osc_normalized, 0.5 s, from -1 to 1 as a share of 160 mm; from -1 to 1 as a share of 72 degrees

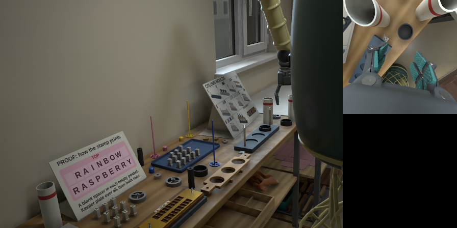R 281 -836 143, 0 1 -100, -99 -15 0, 68. Camera 140 784 558, 42 -87 -27, -91 -41 -8

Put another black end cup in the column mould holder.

[0.000, -0.286, -0.376, -0.003, -0.004, -0.135, -0.21]
